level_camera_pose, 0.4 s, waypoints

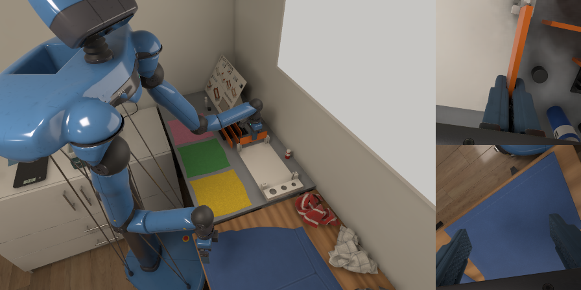R -80 1001 459, 0 100 0, 7 0 100, 94. L 165 1046 1128, 0 100 1, -35 0 94, 8. Base. Camera 1133, -3 70 71, 100 4 0
R480750365500600500507500600094 L541762532500600501465500594008 B500500500

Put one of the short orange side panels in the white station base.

L541763532500600501465500594000
